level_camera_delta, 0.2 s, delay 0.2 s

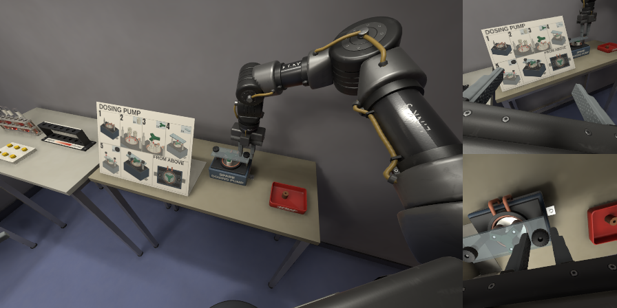R 57 477 492, 0 100 0, 95 0 -33, 32. L -549 385 190, 59 15 79, 73 34 -60, 110. Head -14 44. Camera 1468, 0 70 72, 100 0 0

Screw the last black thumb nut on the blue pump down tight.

R500500500500397500500 L500500500500500500500
